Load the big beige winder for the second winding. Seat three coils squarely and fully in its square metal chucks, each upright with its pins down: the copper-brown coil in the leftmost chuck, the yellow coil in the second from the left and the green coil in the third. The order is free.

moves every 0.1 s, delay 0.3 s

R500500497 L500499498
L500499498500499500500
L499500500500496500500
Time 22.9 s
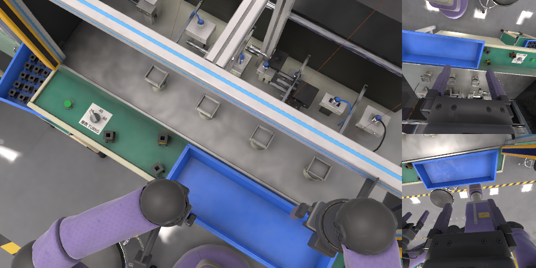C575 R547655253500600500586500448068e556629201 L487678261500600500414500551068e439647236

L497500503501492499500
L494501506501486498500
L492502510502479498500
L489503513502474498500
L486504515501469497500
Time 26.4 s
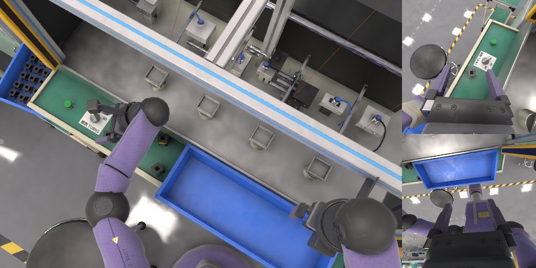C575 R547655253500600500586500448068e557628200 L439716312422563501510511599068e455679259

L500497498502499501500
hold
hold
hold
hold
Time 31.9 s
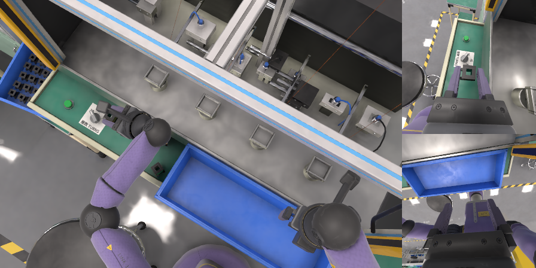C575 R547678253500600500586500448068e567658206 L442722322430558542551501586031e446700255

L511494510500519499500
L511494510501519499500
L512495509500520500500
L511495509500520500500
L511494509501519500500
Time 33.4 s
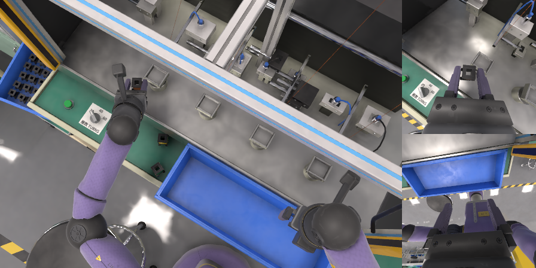C575 R547678253500600500586500448068e567658206 L461714341506557582600500493031e440698249

L516501511500518500500
L515502511500517500500
L512502508501513500500
L509502503501508501500
L505501498500504501500
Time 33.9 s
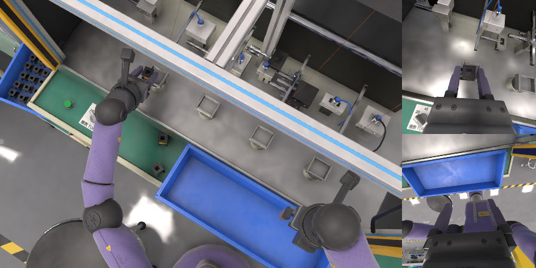C575 R547678253500600500586500448068e567658206 L468713348534558574591499459031e448698256

L502500496
hold
hold
hold
hold
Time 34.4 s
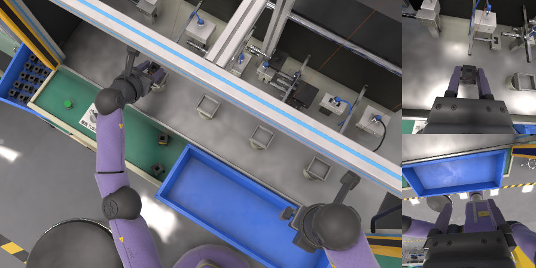C575 R547678252500600500586500448068e567657206 L471715351542558570586500449031e458697262

L502499494
hold
hold
L501499495
hold
hold
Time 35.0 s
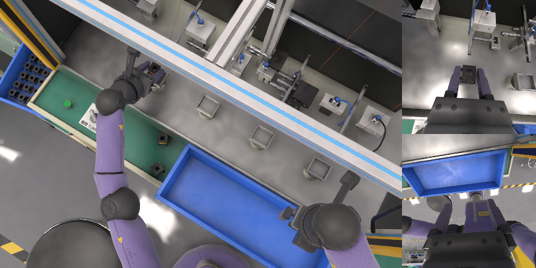C575 R547678253500600500586500448068e567657206 L471715350542558570586500449031e457697261

L501502496501500500500
L501505496
L501508496
L501510496
L501508495
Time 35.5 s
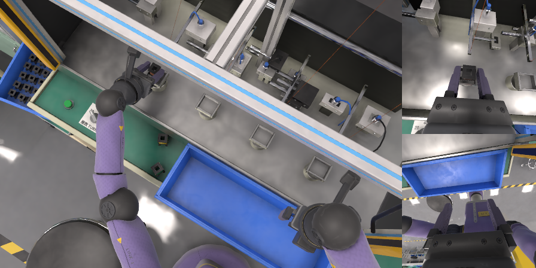C575 R547678253500600500586500448068e567657206 L471716350542557570586500449031e457697261

L501504495500500500516
L501501496
L501501496
hold
hold
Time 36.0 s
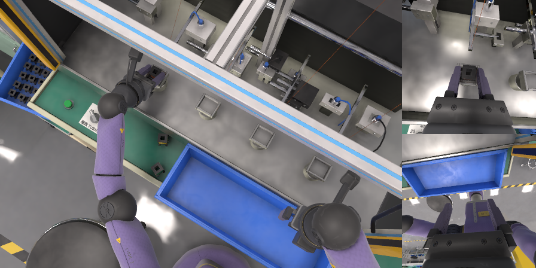C575 R547678252500600500586500448068e567657206 L471719350542557571586500449031e455700260

hold
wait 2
L500494494
L498489490
L497486481500502500500
L496485471500504500496
